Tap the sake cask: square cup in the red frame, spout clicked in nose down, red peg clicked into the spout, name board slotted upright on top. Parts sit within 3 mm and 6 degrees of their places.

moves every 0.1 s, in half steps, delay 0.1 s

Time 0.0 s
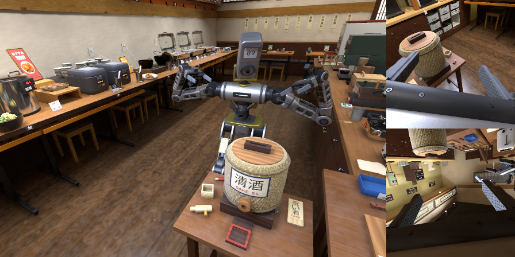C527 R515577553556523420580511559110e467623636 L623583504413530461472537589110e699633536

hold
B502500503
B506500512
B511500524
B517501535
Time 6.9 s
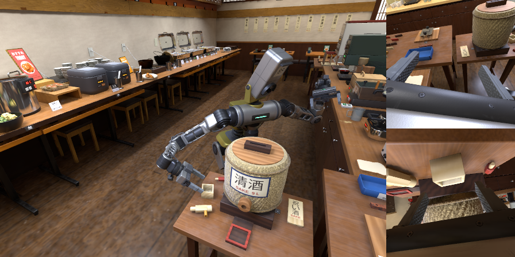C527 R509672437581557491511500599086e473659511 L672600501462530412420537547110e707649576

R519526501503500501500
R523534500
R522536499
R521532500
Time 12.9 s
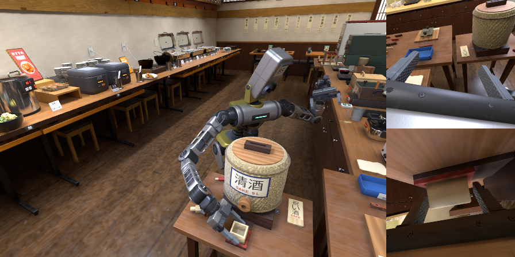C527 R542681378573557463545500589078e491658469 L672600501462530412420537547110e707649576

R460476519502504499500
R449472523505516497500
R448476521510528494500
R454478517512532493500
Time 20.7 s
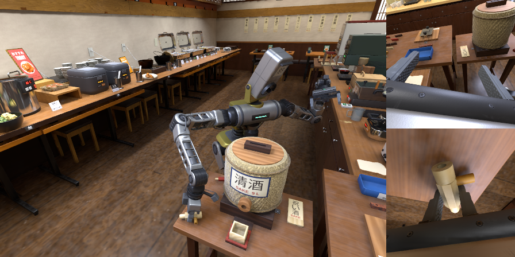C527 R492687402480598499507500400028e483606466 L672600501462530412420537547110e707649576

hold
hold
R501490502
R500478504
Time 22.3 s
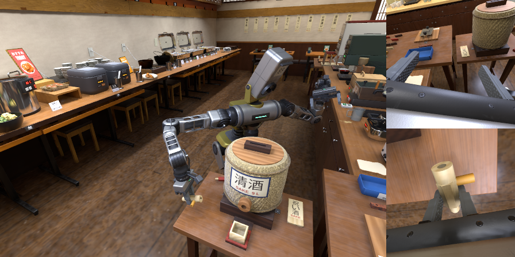C527 R495672413526596496457508410028e469622486 L672600501462530412420537547110e707649576

R512488505502524471500
R512488505501522469500
R513488502503520468500e497528518
R516488500504520467500e497518515
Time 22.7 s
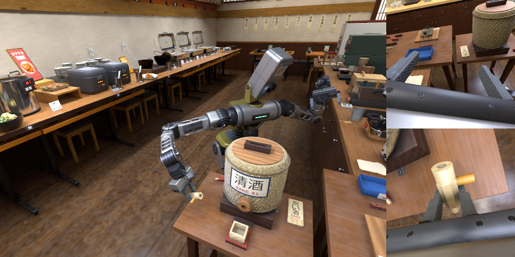C527 R499669414549586490444523420028e468630490 L672600501462530412420537547110e707649576

R517488497504518470500e499518510
R518488494504518470500
R518488492504518467500
R519488489506516466500
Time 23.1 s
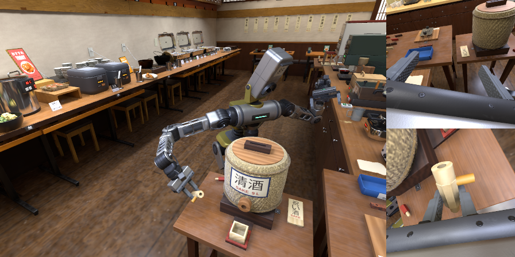C527 R503667412567572485441539429028e468634492 L672600501462530412420537547110e707649576

R521488485509514467500
R524488482509514467500
R525490479509514467500
R525490476511512468500
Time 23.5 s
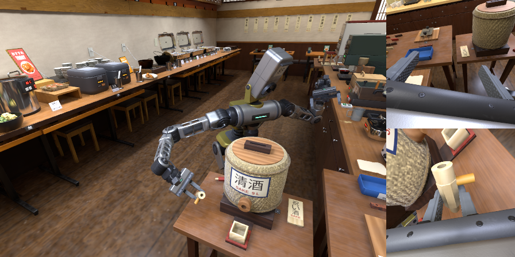C527 R507664408580557482446556438028e468634491 L672600501462530412420537547110e707649576

R524490474512512470500
R523490475512512472500e508504482
R522490474512510472500e514536480
R526492469515508470500e523550475
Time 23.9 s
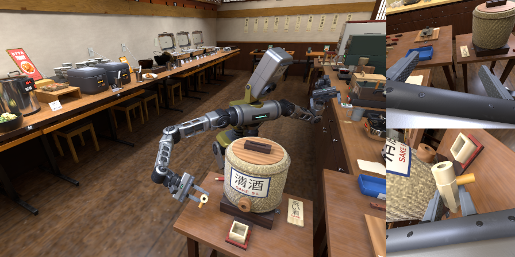C527 R512662403589540479455573448028e470634486 L672600501462530412420537547110e707649576

R529492467517508469500
R532490463520510470500
R531492461521510472500
R530492460521508472500
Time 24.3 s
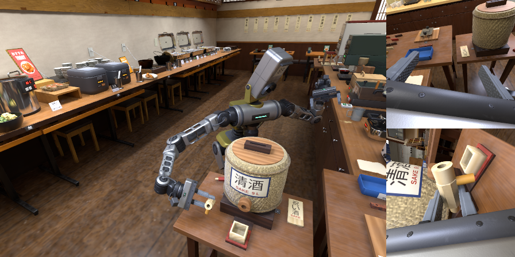C527 R520660394595519477473590465028e476645479 L672600501462530412420537547110e707649576

R530492460523506473500
R531494461525506476500
R533494458526508478500
R537494453528508477500
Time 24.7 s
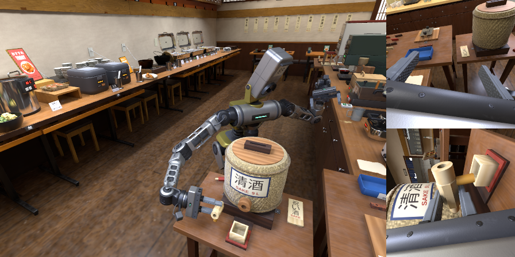C527 R527659384597506475490598485028e485650470 L672600501462530412420537547110e707649576

R549496449527506479500e539498456
R560498444523504484500e537476453
R556498456516504491500e527476463
R540498481e507490489
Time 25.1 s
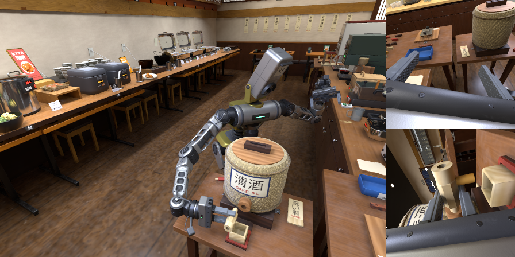C527 R538658375596500472500600499028e493647461 L672600501462530412420537547110e707649576

R526500501e492500507
R515502510500500500500e486502512
R509500511
hold
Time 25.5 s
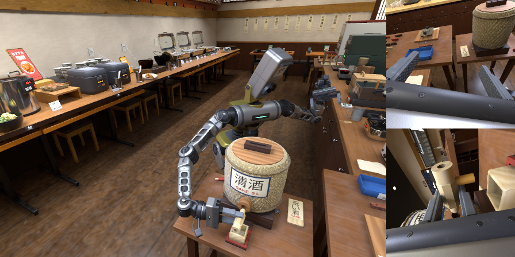C527 R542658376596500472500600500028e491648462 L672600501462530412420537547110e707649576

hold
hold
R501500502
R501498506
R503498510
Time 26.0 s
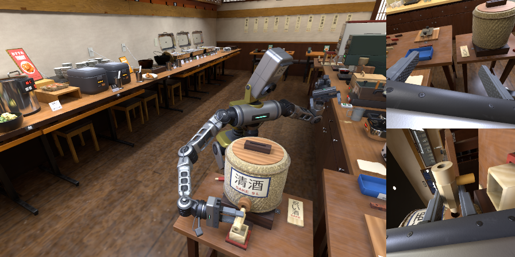C527 R542658376596500472500600500028e490648463 L672600501462530412420537547110e707649576

R503500510
R503500510
R506500510
R506500510
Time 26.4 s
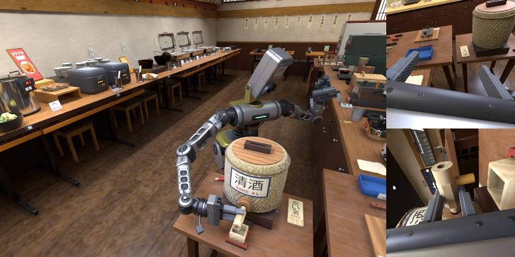C527 R543658379596500472500600500028e488648465 L672600501462530412420537547110e707649576

R503500510
R506500510
R506500510
R506500510
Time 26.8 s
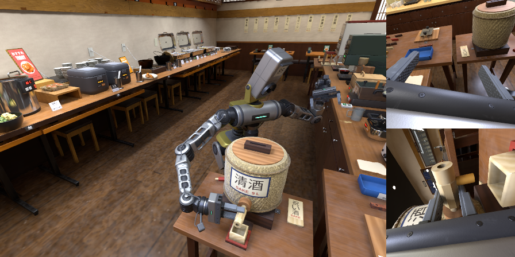C527 R545658381596500472500600500028e486647467 L672600501462530412420537547110e707649576

R505500509
R505500509
R506500510
R506500510
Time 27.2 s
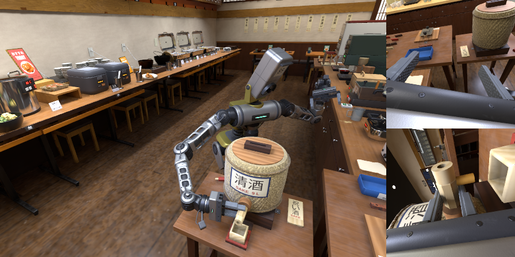C527 R546658383596500472500600500028e484647469 L672600501462530412420537547110e707649576

R506500510
R508500514
R510500517
R512500521
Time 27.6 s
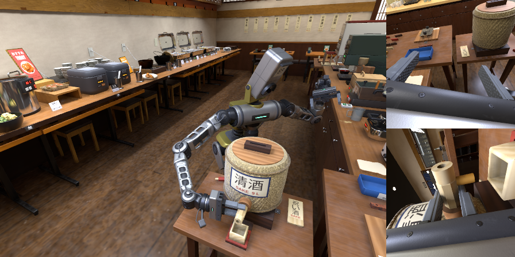C527 R546658383595500470500600500028e483646471 L672600501462530412420537547110e707649576

R514500524
R501498502500500500500
R501498502500494500500
hold
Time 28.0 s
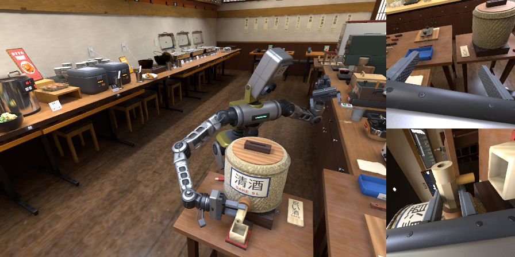C527 R546658383595500470500600500028e483647470 L672600501462530412420537547110e707649576

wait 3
R502500503500496500500
R501500502
R500500500
hold
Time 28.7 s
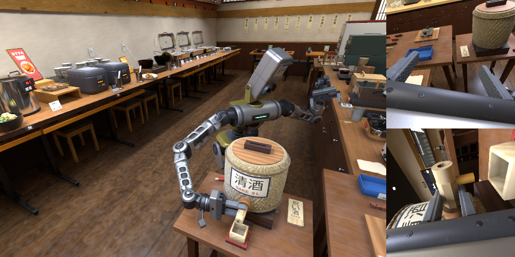C527 R546658383596500471500600500028e483647470 L672600501462530412420537547110e707649576

R499500498500496500500
hold
hold
R500500500
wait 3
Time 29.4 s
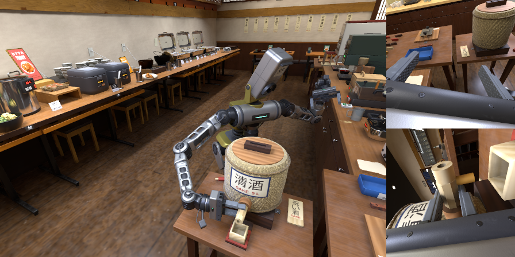C527 R546658383596500472500600500028e484647470 L672600501462530412420537547110e707649576

hold
hold
hold
hold
R500500500500500500521
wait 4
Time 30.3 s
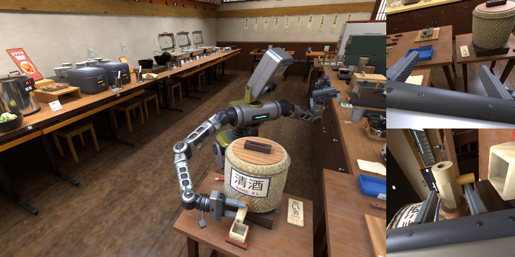C527 R546658383596500472500600500049e484647470 L672600501462530412420537547110e707649576

hold
R478500510498496504500
R456500521492492507500
R447500533486488512500
R448502542482484520500
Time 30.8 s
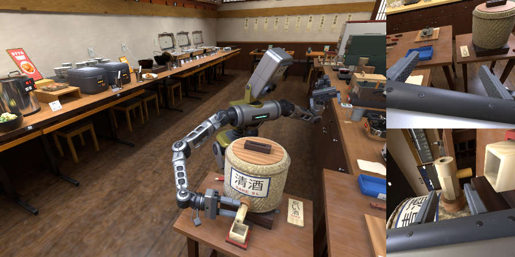C527 R537658389598506479493599492049e481644471 L672600501462530412420537547110e707649576

R451502542481482523500
R458504543481480523500
R465504543480480521500
R468504544480480521500
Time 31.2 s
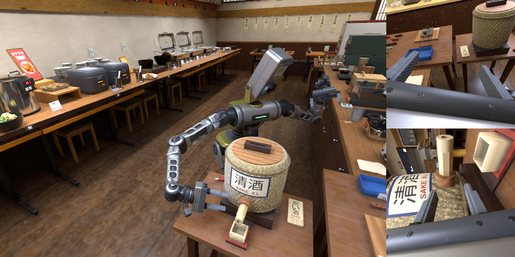C527 R528659399598520491478594475049e477638475 L672600501462530412420537547110e707649576

R469506546481480523500
R470508548479480524500
R473508550478480522500
R476508551481480523500
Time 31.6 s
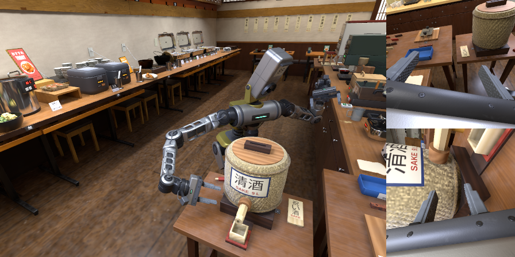C527 R522660408594534500469586458049e472631480 L672600501462530412420537547110e707649576

R481508550483480522500
R484508553483480522500
R487512554481480523500
R490512554481480523500
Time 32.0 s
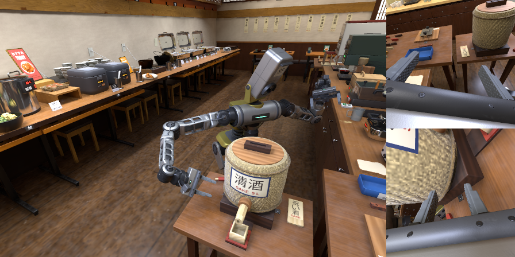C527 R518662421585552508462570440049e468621487 L672600501462530412420537547110e707649576

R495512551483480522500
R498514552483478522500
R502514552480478521500
R504514551480480521500
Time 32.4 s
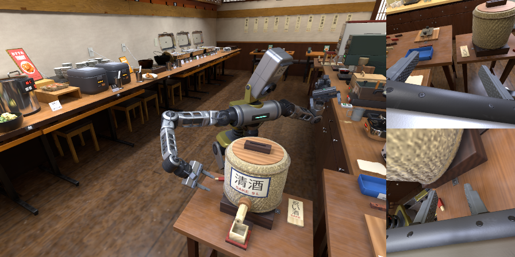C527 R518665432575566512463556426049e467609494 L672600501462530412420537547110e707649576

R508514551483480522500
R512514549483480522500
R513514546481478523500
R516514544481478523500
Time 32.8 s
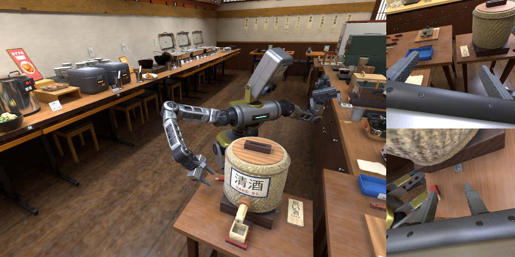C527 R520668443560579512467538414049e468599500 L672600501462530412420537547110e707649576

R520516542483480522500
R520516539482480520500
R519514537482478520500
R521514536483478522500
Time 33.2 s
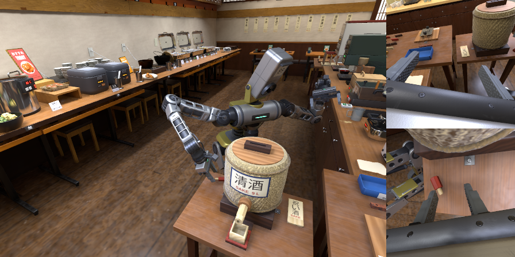C527 R525672451545589508477520405049e470592504 L672600501462530412420537547110e707649576

R524514533483480522500e509480504
R525514532482480520500
R526514529485482518500
R524512525487484514500
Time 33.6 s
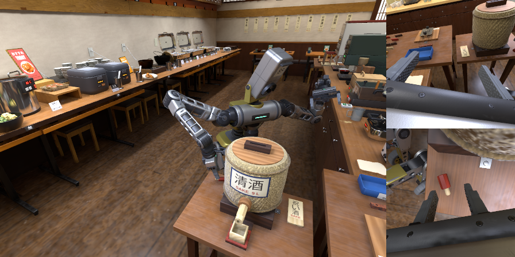C527 R530675459529596502490505401049e472587504 L672600501462530412420537547110e707649576

R516510516492490509500
R509506508496494505500
R506504503
hold
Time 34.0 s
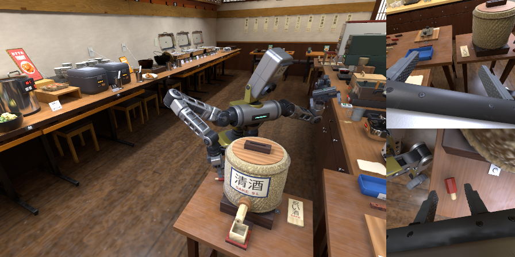C527 R533677461524597499496500400049e473586502 L672600501462530412420537547110e707649576

hold
hold
R502520499
R506540499499500498500
R507544500
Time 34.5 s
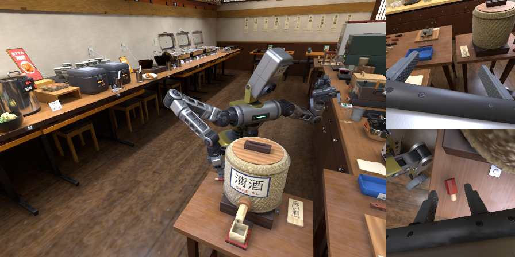C527 R534681461525597499496500400049e473589499 L672600501462530412420537547110e707649576

R507536500
R504524500
R503512501
R502504499
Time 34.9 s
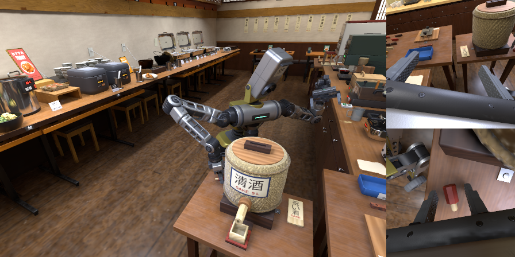C527 R535687461525597499496500400049e472593495 L672600501462530412420537547110e707649576

R500502500
hold
R500500500500500500460
R500500500501500497460
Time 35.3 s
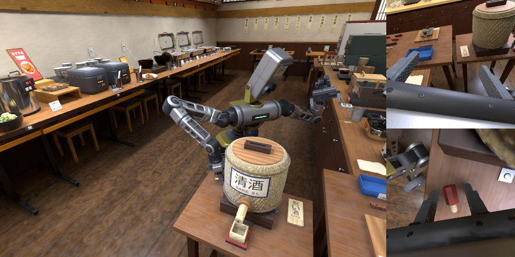C527 R535687461525597499496500400035e472593494 L672600501462530412420537547110e707649576

R500500500502500499465
R500500500500500500500
hold
hold
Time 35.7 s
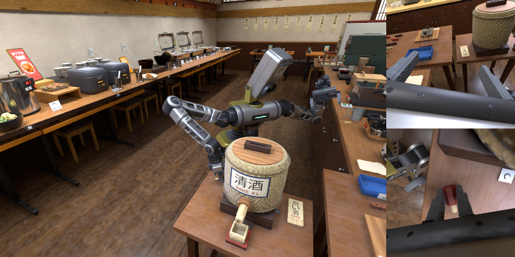C527 R535687461526597499496500400021e472593495 L672600501462530412420537547110e707649576

hold
R499492498
R497484495502502499500
R490476487503508494500
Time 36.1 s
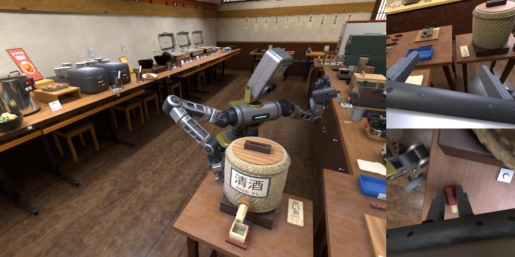C527 R534685460526597499495501400021e472592496 L672600501462530412420537547110e707649576

R482472476505516488500
R475470466507520484500
R473472458510524481500
R475476457511526480500
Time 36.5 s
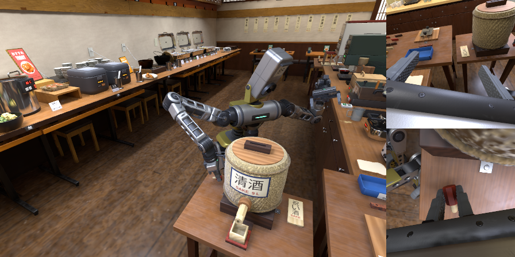C527 R529679453537593500481507402021e471590502 L672600501462530412420537547110e707649576

R477480460510526478500
R479484459510526478500
R479484456510526478500
R477484453510526478500
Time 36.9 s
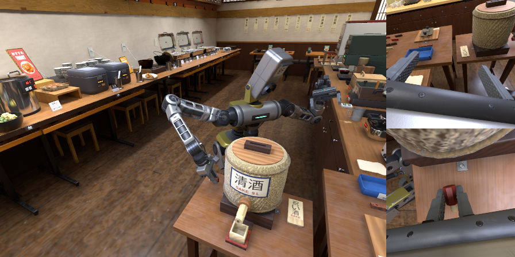C527 R524674443554584497462522410021e469595503 L672600501462530412420537547110e707649576

R476484451510526478500
R479484448509524476500
R479486448508524477500
R480486445509526476500
